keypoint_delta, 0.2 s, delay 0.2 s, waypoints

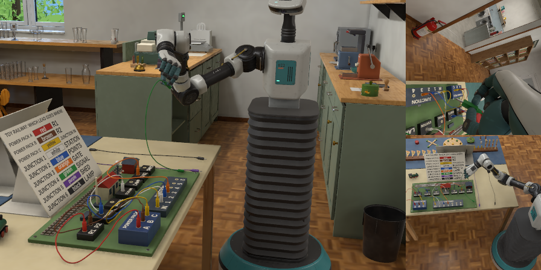R -127 289 1713, -29 86 -41, 58 -18 -79, 0, tips 20 35 106, 19 56 108, 6 45 63, -10 43 56, -22 42 50. Base. Camera 1416, 1 26 96, 100 -2 0

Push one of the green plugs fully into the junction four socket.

R503554473465479496458482502t501508497i502491495r500499500l501500500 B500500500
